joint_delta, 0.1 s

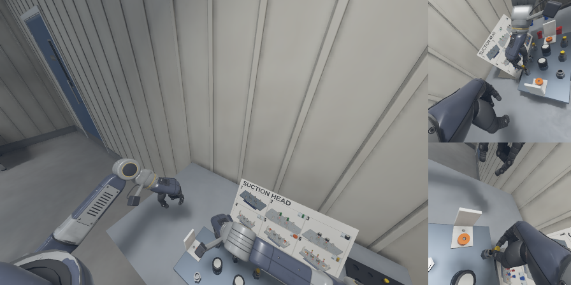R joints 17 41 -87 103 16 -75 46, 393 79 146, 0 0 -100, 83 56 0, 0, tips 16 38 124, 16 59 125, 7 45 63, -10 43 56, -22 42 51. L joints 78 56 -72 103 84 -85 -44, 423 273 242, 0 0 -100, -50 87 0, 22, tips 15 -21 124, 15 -73 125, 6 -43 74, -10 -40 66, -21 -39 60. Torso joints 732. Base. Camera 120 24 765, 82 21 -54, 25 -97 0

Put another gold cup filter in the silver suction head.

R522487483509479519501500t501512496i502487496m500499501r500500500l501499501 L500500500501500500501499t500500500i500500500m500500500r500500500l500500500 B500500500
